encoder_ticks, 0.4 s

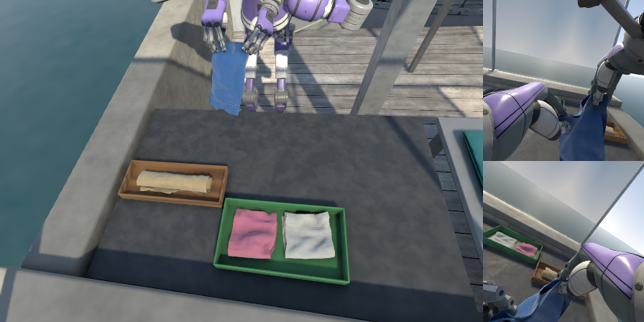R joints 133 34 -78 106 56 -94 79, 586 -83 1151, 25 2 -97, 95 -19 25, 0, tips 13 41 125, 26 48 125, 2 51 127, -13 47 122. L joints 107 37 -68 132 26 -83 119, 529 -15 1113, 44 -63 -63, -89 -36 -27, 0, tips 16 -43 123, 21 -58 125, 4 -58 124, -12 -53 122. Torso joints 395. Base. Camera 1305 132 1647, -51 -16 -85, -13 99 -11
3559,2430,1161,3250,2683,977,2943,0,13,41,125,26,48,125,2,51,127,-13,47,122,3261,2465,1273,3545,2342,1104,3408,0,16,-43,123,21,-58,125,4,-58,124,-12,-53,122,395,0,0,2048

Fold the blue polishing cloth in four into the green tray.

3522,2473,1187,3326,2667,1037,2978,0,18,69,112,19,35,119,5,40,121,-13,48,122,3260,2536,1290,3557,2386,1185,3336,0,18,-65,112,20,-41,119,4,-52,122,-12,-53,122,395,0,0,2048
